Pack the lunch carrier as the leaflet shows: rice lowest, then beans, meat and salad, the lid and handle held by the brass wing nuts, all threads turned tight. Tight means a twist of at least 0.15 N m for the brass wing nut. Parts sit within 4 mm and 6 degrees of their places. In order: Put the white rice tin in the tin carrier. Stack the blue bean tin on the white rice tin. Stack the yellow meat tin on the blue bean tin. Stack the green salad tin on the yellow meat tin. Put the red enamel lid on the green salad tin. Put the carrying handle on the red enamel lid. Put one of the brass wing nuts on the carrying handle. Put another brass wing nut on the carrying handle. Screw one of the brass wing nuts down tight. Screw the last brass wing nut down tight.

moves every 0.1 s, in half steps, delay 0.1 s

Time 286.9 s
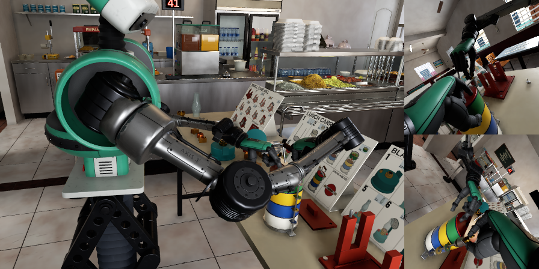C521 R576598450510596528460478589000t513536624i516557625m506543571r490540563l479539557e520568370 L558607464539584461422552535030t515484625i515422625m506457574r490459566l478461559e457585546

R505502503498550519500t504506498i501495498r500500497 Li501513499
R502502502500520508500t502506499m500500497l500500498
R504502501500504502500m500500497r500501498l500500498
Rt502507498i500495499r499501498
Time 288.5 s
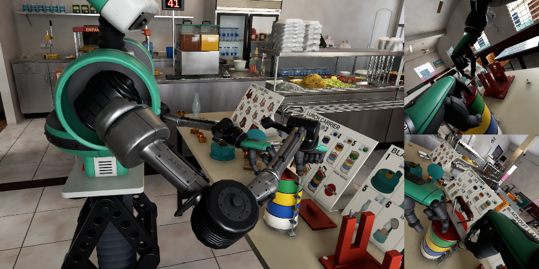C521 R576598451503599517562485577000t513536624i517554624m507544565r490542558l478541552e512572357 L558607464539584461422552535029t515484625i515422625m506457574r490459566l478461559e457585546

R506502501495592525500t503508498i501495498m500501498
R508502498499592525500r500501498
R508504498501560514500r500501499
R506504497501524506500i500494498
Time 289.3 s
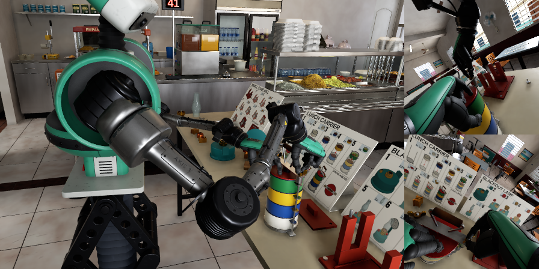C521 R577597451497599515597499525000t513536624i517553624m507545563r490543556l478541551e514575366 L558607464539584461422552535029t515484625i515422625m506457574r490459566l478461559e457585546

R501506494520572508500
R499506494526592507500e488530535
R497506494525590503500 Li501514498
R499504496517558503500
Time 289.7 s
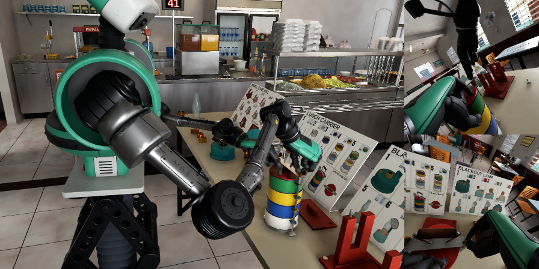C521 R577597450504596529597504475000t513538623i517553624m507545563r490543556l478541551e512579371 L558607464539584461422552535029t515484625i515422625m506457574r490459566l478461559e457585546

R500504498507524503500
hold
R502504498500500500500
hold
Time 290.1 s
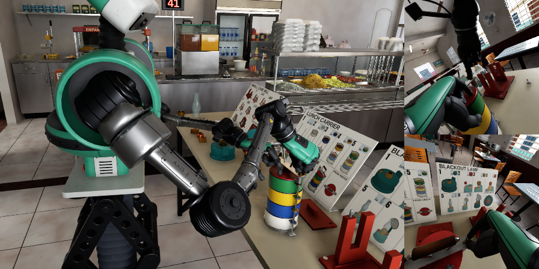C521 R577597450509594533591506458000t512538623i517553624m507545563r490543556l478541551e511581375 L558607464539584461422552535029t515484625i515423625m506457574r490459566l478461559e457585546

hold
R500504498507528503500
R498506498511550502500
R498506500509542502500
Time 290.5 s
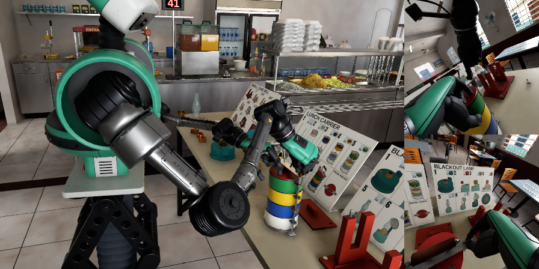C521 R577597450513593534585508448000t512538623i517553624m507545563r490543556l478541551e511582376 L558607464539584461422552535029t515484625i515423625m506457574r490459566l478461559e457585546

hold
hold
hold
R502504500496482501500t502503499i500497499
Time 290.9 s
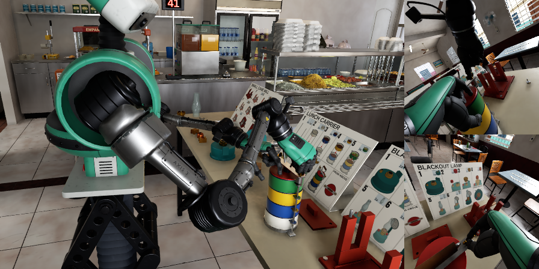C521 R577597450517592534578509437000t512538623i517553624m507545563r490543556l478541551e511583380 L558607464539584461422552535029t515484625i515423625m506457574r490459566l478461559e457585546

R504504499492462500500t500501500i500501500e504490467
R504496501488448500500t500499500
R504488501486444503500t500498500i500502500
R504472501488454502500t500497500i500503500
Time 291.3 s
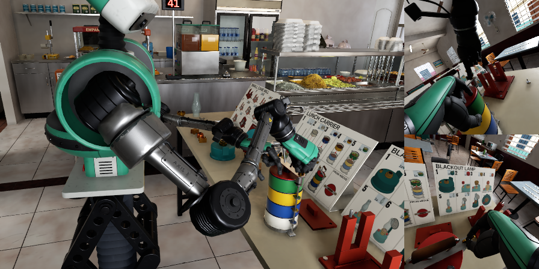C521 R577597450509594532591506459000t512537623i517554624m507545563r490543556l478541551e511582376 L558607464539584461422552535029t515484625i515422625m506457574r490459566l478461559e457585546

R504462501492462500500
R503470504487450496500t501497501i499504501m500498503r500498503l500500501
R503486504482430493500t502498500i499504501m500499503r500499503l501497503 Li501513499
R504498501480414490500t503498500i499504501m500499507r500498507l501498505e505470454
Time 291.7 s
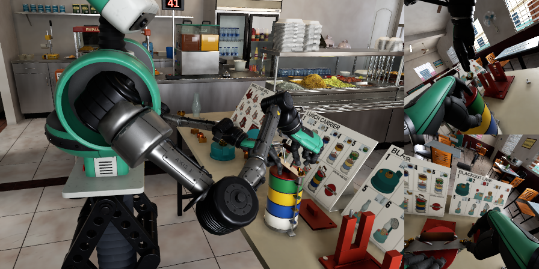C521 R577591450500597524600502492002t512534624i516557624m507544565r490542558l478541552e514577371 L558607464539584461422552535029t515484625i515422625m506457574r490459566l478461559e457585546

R504500499483404485500t502499501i499503501r500499505l501499503
R502500498490400480500t501499501r500500504l500500502
R500502498499398476500m499500502r500500502l500500502
R501502496506398477500m499500502r500500502
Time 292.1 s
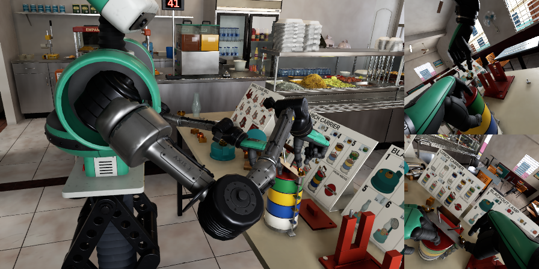C521 R576591450500599513583493556005t514532625i515561625m507544570r490541563l478539556e515572362 L558607464539584461422552535029t515484625i515422626m506457574r490459566l478461559e457585546

R503502493510398480500m500500502
R505500493510398480500m500500502r500500502l501500502
R505502495510400476500m500500502r500499501
R504500497506400470500m500500502 Li501513498
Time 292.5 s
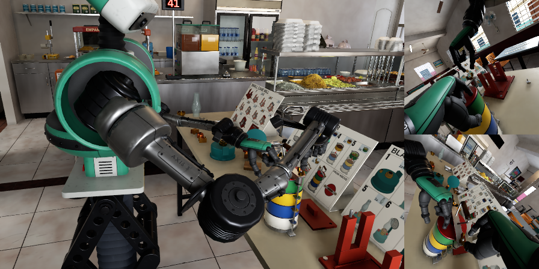C521 R577591448504598520524480595005t514532625i515561626m506543573r490541566l479539559e514569358 L558607464539584461422552535029t515484625i515422626m506457574r490459566l478461559e457585546

R500502498506402466500
R500502500503402463500
R500502500503402463500
R500502502503402463500
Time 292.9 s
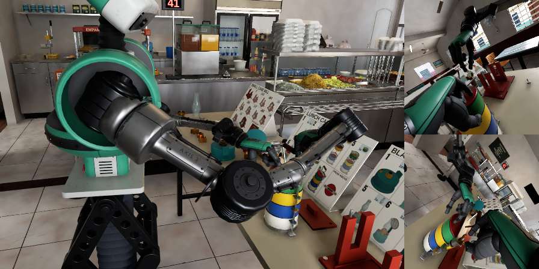C521 R577591448511595529453479586005t514532625i515561625m506543574r490540566l479539559e520567367 L558607464539584461422552535029t515484625i515423625m506457574r490459566l478461559e457585546

R500502502503404463500
R501502504507410464500
R500502502510420468500
R500504502510438476500
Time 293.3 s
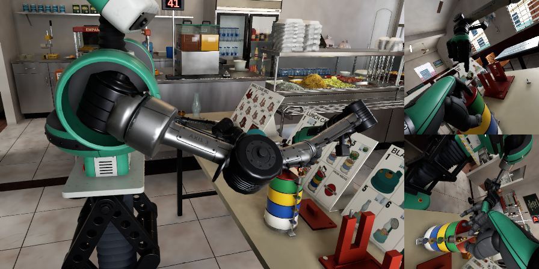C521 R576591449512590542407495537005t514532625i515561625m506543574r490540566l479539559e526559380 L558607464539584461422552535029t515484625i515423625m506457574r490459566l478461559e457585546

R502502502505456485500
R502502502502476491500
hold
hold
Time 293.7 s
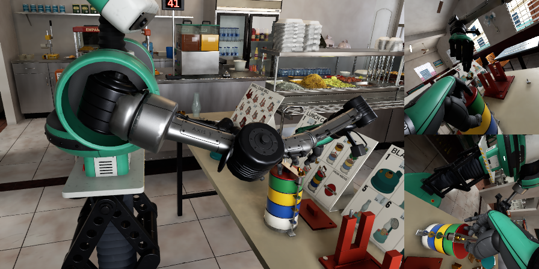C521 R576591450508587548401504511005t514532625i515561625m506543574r490540566l479539559e528556386 L558607464539584461422552535029t515484625i515422625m506457574r490459566l478461559e457585546

R504500499
R504500499498504502500
R502502502497516507500
R503508504496530509500
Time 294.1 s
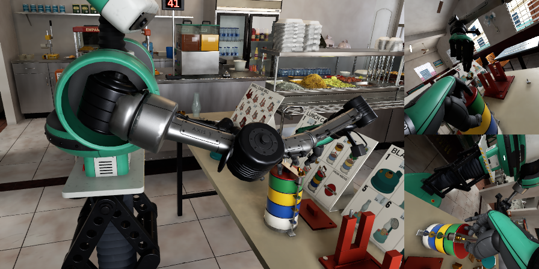C521 R576591450509588548401503513005t514532625i515561625m506543574r490540566l479539559e528555386 L558607464539584461422552535029t515484625i515423625m506457574r490459566l478461559e457585546

R502518502496532509500
R502528502496524509500
R502530502499514504500
R502528502499510504500t501504500i501497500
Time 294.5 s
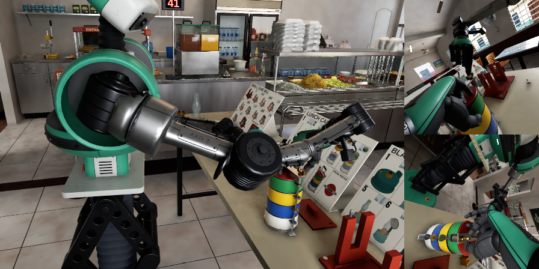C521 R576595450512590543405498531005t514532625i515561625m506543574r490540566l479539559e526559383 L558607464539584461422552535029t515484625i515423625m506457574r490459566l478461559e457585546

R502516502496530511500t501506500i501495500e496512480 Li501512498
R503506504492556522500i501495500
R503502504491572528500t500502499i500499499
R503502504496576531500t501506498i500494498m500500499r500500499
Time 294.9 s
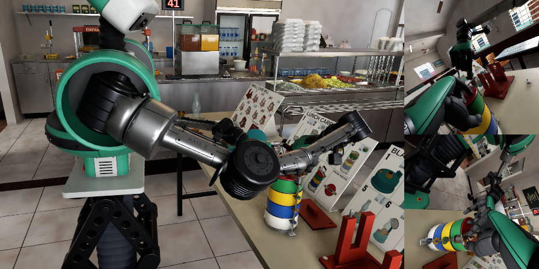C521 R576598450513593535418491556001t514535625i516559626m506543574r490540566l479539559e525562379 L558607464539584461422552535029t515484625i515422625m506457574r490459566l478461559e457585546

R502502502500576531500t503510497i501491497m500500497r500500497l500500498
R504502501502578530500t504511497
R505502503499580529500t506511497i501490497m500500497r500500497l501500497
R505502505497578529500i501491497m500500497r500500497
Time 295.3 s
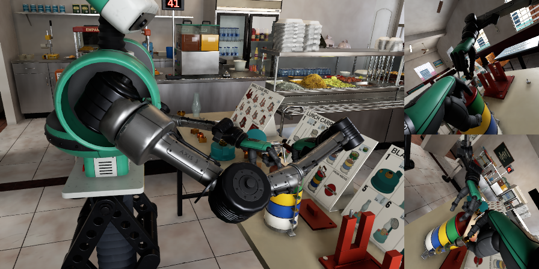C521 R576598450510596528462478590000t512536624i516557625m506543571r490540563l479539557e519569370 L558607464539584461422552535029t515484625i515422625m506457574r490459566l478461559e457585546

R505502503498552519500t506510497r500500497l501501498
Ri501493497m500500497r500500497l500500498 Li501513499
hold
Rt506510497m500500497r500501497l500500498
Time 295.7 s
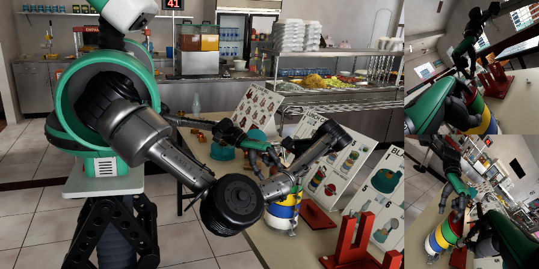C521 R576598450507597524492477597000t512536624i516555625m506543568r490540560l479539555e515572364 L558607464539584461422552535030t515484625i515422625m506457574r490459566l478461559e457585546

R504502501500506502500e501496494 Li501514499
R505502503499538515500m500500497r500501498l500501498 Li502514499
R507502503499574525500
R507502503497594525500t506510497m500501498r500501499
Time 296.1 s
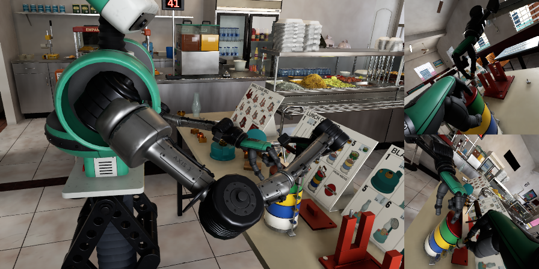C521 R576598450504597522511478597000t513536624i517555624m506544565r490541558l479540552e515572362 L558607464539584461422552535029t515484625i515422626m506457574r490459566l478461559e457585546

R505502503494592520500
R506502501496562509500i500496499m500501499r499501499l500501499 Li501514498
R506502501
hold
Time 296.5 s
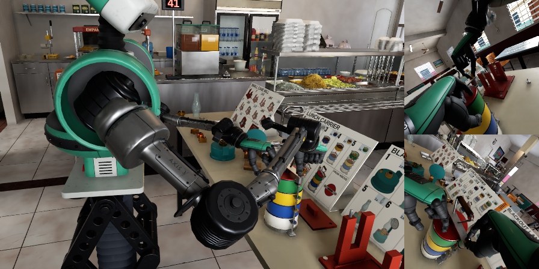C521 R576598451504598517559484579000t513536624i517554624m506545563r490542557l478541552e512573357 L558607464539584461422552535030t515484625i515422626m506457574r490459566l478461559e457585546

Rt507511497r500502499l500501499
R506502499499508504500
R506502501496538511500
R508502500494572520500 Li501514497
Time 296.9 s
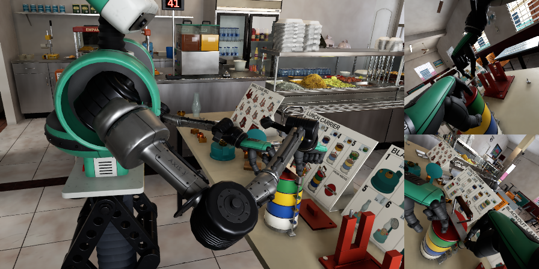C521 R576598450503599517563485576000t513537624i517554624m506545563r490543556l478542551e512573357 L558607464539584461422552535029t515484625i515422626m506457574r490459566l478461559e457585546

R508504500497592525500
R508504498501592524500
R507504497501562516500t503510497i501495498
Li501515498
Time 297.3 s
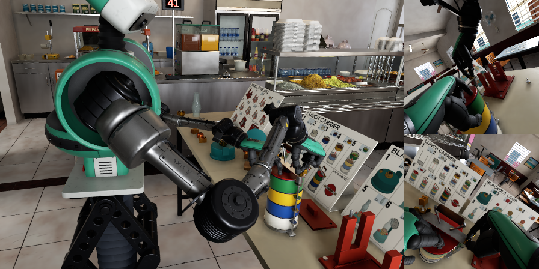C521 R576597451497599516596498528000t512536624i517554624m506545563r490543556l478542550e513575365 L558607464539584461422552535030t515484625i515422625m506457574r490459566l478461559e457585546

hold
hold
R503504495509538506500 Li501515498
R503504493518574511500
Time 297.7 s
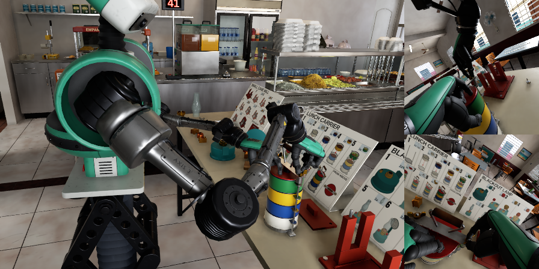C521 R577598451497599516598499522000t511536624i517553624m506545563r490543556l478542550e514576367 L558607464538584461422552535030t515484625i515422625m506457574r490459566l478461559e457585546

R500506492526592509500
R500506492525588505500 Li501516499
R500506492517558503500
hold
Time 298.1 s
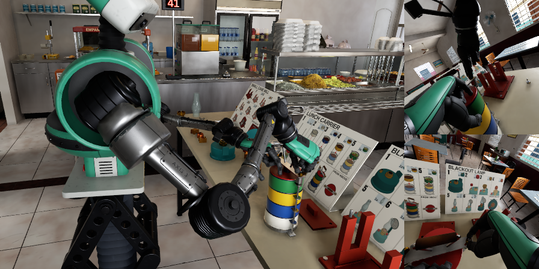C521 R577597451508594533593505464000t509537624i518553624m506545563r490543556l478542550e511582373 L558607464539584461422552535029t515484625i515422625m506457574r490459566l478461559e457585546

R501506496498506502500
hold
Li500516497
R501506496501506504500
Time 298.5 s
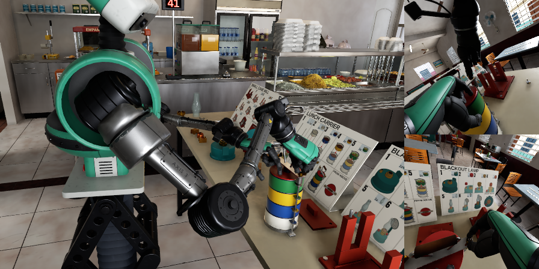C521 R577597451510594533591505459000t508537624i518553624m506545563r490543556l478542550e511583376 L558607464539584461422552535029t515484625i515422626m506457574r490459566l478461559e457585546

R501506494507530503500
R499506494511552502500e498508533
R499506494509542502500 Li501515497
R499506496503520504500
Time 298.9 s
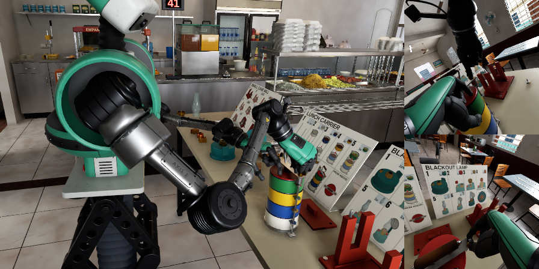C521 R577597450517592534580508440000t505537623i518553624m506545563r490543556l478542550e510584379 L558607464539583461422552535029t515484625i514423625m506457574r490459566l478461559e457585546

hold
Rt511507499i499498499m500500501r500499501l501499501
R504506497t510508499i499499500
R504506497500498502500 Li502514498
R506506497496482503500t510505500i499502501m500500502r500499502l500499501 Li502513499
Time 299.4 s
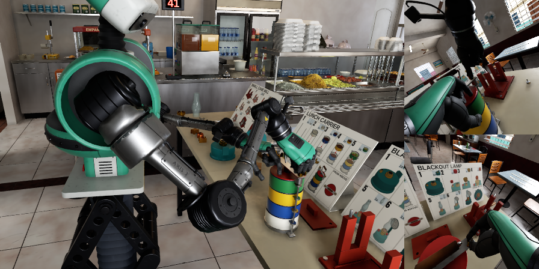C521 R576597450518592534577508437000t505538623i518549623m506545564r490543556l478541551e510584381 L558606464539584461422552535029t515484625i514424625m506457574r490459566l478461559e457585546

R506506499490464502500t510498501i498509502m500497504r500499504l500499503
R508506498484440501500t509493501i497513502m500499505r500498508l501498507
R508504500480424502500t509493501i497515503m500500504l501499505
R508494500480426502500t510493501i497516503m500500503 Li501513498
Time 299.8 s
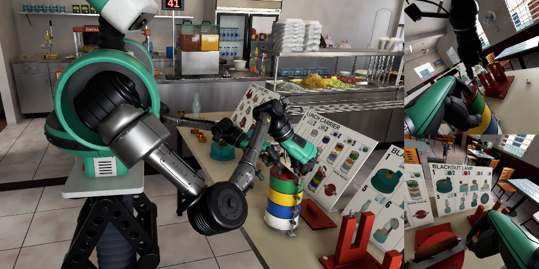C521 R576597450510594532590505457000t508536623i517550622m506543568r490541561l478540555e511583376 L558607464539584461422552535029t515484625i515423625m506457574r490459566l478461559e457585546

R508482500484440501500t508495501i497517504m500500502r500500502l500500502
R507470503490462500500t506498500m500500502e517472484
R502466502496482499500i500499500m500500502r500500501l500500502
R500478502498494500500t499501500m500500502 Li501511499
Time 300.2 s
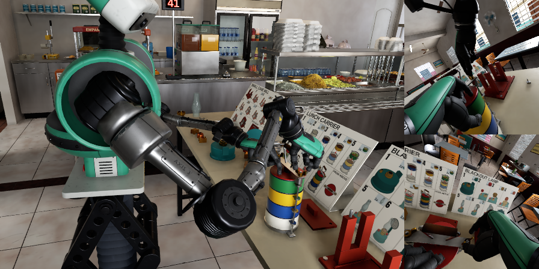C521 R577594450498597523600503496012t518528625i514568626m507543571r490540565l479539559e514577370 L558606464539584461422552535028t515484625i515424625m506457574r490459566l478461559e457585546

R502492500t497502500i501495499m500500502
Rm500500502 Li500511499
Li500511499
hold
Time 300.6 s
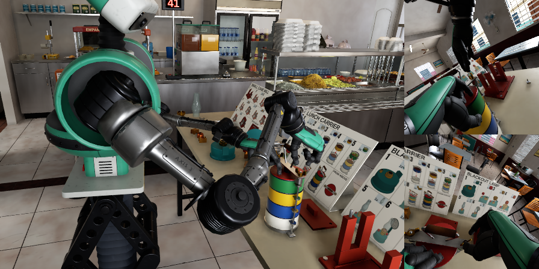C521 R577591450498598522600502499008t516530624i515563625m507543574r490540566l479539560e515576370 L558606464539584461422552535029t515484625i515424625m506457574r490459566l478461559e457585546

Rt499500500 Li501510499
hold
R504502501
Li501510499
Li501509499
R502502500
hold
R502502500498494498500t500503499i500498499
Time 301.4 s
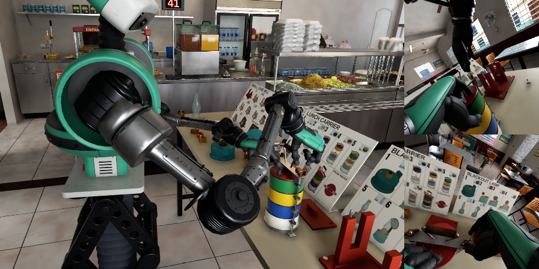C521 R577591450498598522600503499008t515530624i515563625m507543574r490540566l479539560e515576370 L558606464539584461422552535029t515484625i515423625m506457574r490459566l478461559e456585546

R500502500495482497500t501507498i501493498m500500498r500500498l500500498
R500506500491468496500t500502500i500499500m499500500r499500500l501500500 Li500509499
R498508500489458496500t500504499i500496499m500500499r500500499l500500499 Li500508499
R498514500491464496500t500506498i500494498m500500497r500500497l500500497
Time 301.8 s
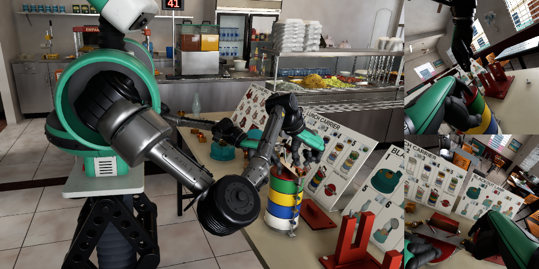C521 R576592450497598517599500515002t515534624i516560624m506543573r490540565l479539559e515575369 L558607464539584461422552535029t515484625i515423625m506457574r490459566l478461559e456585546

R500522500495482497500t500498501i500502501m500501501r500500501l500500501
R502528502498494500500t500499501i500502501m500500501r500500501l500500501
R504528501t500494502i499506502m500500502r500500502
R504520499507520503500t500502501i500498501m500500501r500500501l500500501
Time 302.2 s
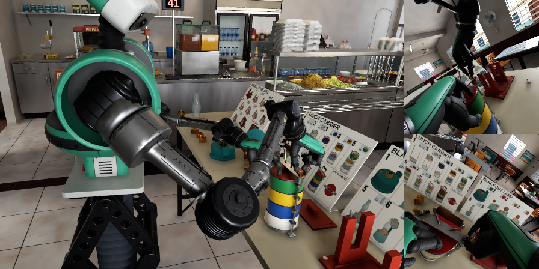C521 R576596450497599513596500527002t515535624i516559625m506543573r490540565l478539559e514575366 L558607464539584461422552535029t515484625i515423625m506457574r490459566l478461559e456585546

R502510498515556505500t500504501
R501504496522584508500t500506500i500499500
R499504496526594507500i500501499e490530541
R497506494527594503500t502505498i501493498l501500499 Li501508500
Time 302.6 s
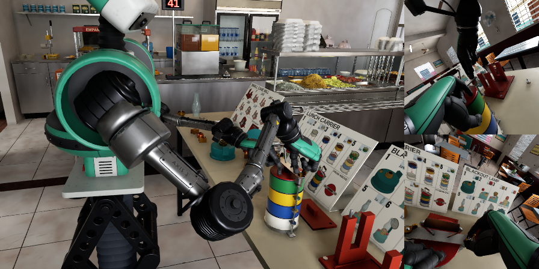C521 R576598450501597525599503487001t514536625i516561626m506543574r490540566l478539560e512579370 L558607464539584461422552535029t515484625i515423625m506457574r490459566l478461559e456585546

R497504496522594500500t504509497i502487497m500500497r500500497l501500497 Li501508500
R499504496516574501500t505509497i501488497
R500504498508540500500t507509498m500500497r500500497
Rt510510498i500488496m500500497r500500497l500500497
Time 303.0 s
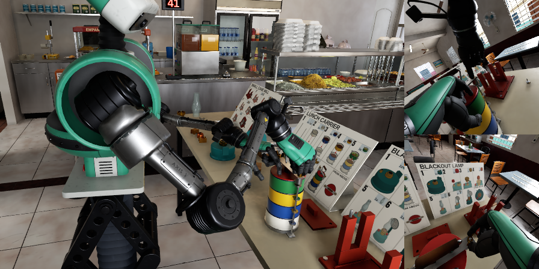C521 R576598450517592535577509437001t505536624i518560626m506544572r490540563l479539557e509585380 L558607464539584461422552535029t515484625i516423626m506457574r490459566l478461559e456585546

Rt511511498i500488496m500500497
Li499507500
Rt511512497i500488496m500500497r500500497l501501498
R500506498502518502500
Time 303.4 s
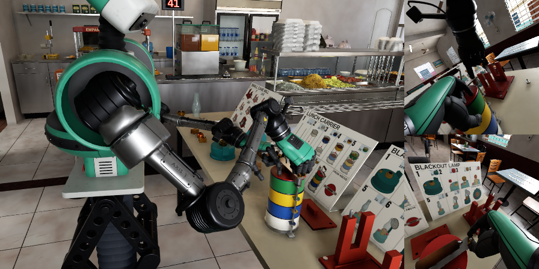C521 R576598450518592534576509436000t504536623i517559626m506544568r490540561l479539555e509585381 L558607464539584461422552535029t515484625i515423626m506457574r490459566l478461559e456585546

R498506498508546500500e499504535 Li500507499
R496506501508552498500t512511498m500500497r500501498l500501498
R496506501504532499500
hold
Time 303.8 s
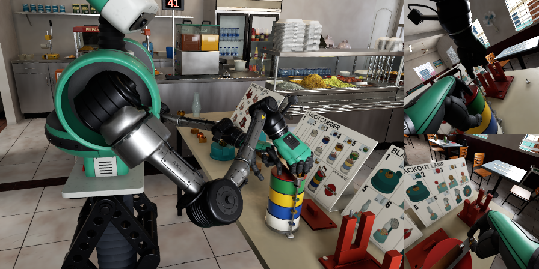C521 R575597450527591533558512419000t500538622i517558626m507544565r490540558l479541552e509585386 L558607464538584461422552535029t515484625i515422625m506457574r490459566l478461559e456585546

Rm500501498r500501499l500501499
hold
R502506502498494500500t513509499i500490497m500501500 Li499507499
R502506502494476501500t512503500i500496498m500500502r500499502l500499501
R504506501490454502500t513497502i499502500m500499506r500499506l501498506
